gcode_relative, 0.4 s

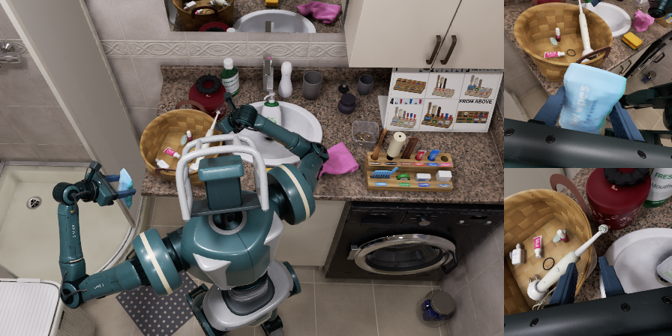R 496 -207 1039, 62 18 -77, 27 -96 -1, 33. L 397 199 1086, 14 -77 -63, -98 -18 0, 61. Base. Camera -460 182 2327, 48 -25 -84, -49 -87 -2

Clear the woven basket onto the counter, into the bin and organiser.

T1 G91 G1 X40.4 Y84.1 Z-5.4 A-2.2 B10.5 C3.4 S32.9
T2 G91 G1 X0.0 Y0.0 Z0.0 A0.0 B0.0 C0.0 S59.1
